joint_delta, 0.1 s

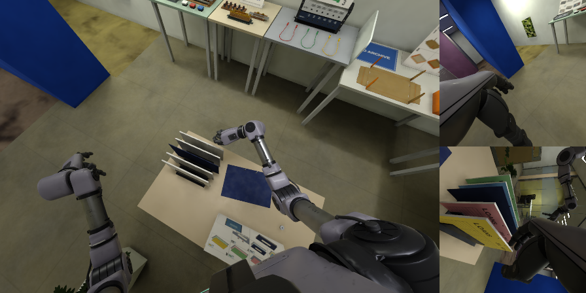R joints 11 7 88 61 -75 -132, 548 -157 1059, 71 27 -64, -36 93 0, 40, tips 15 19 124, 23 75 125, 5 75 126, -11 40 66, -27 37 60. L joints 14 23 95 10 -68 27, 577 433 1167, 14 -6 -99, -92 -39 -11, 96, tips 15 12 123, 26 -105 124, 5 -106 125, -16 -106 122, -40 -102 103. Torso joints 733. Base. Camera 212 -21 1820, 34 -13 -93, -37 -93 0

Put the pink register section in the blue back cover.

R498501502501500500500t500500500i500500500m500500500r500500500l500500500 L498500501499500501500 B486482539
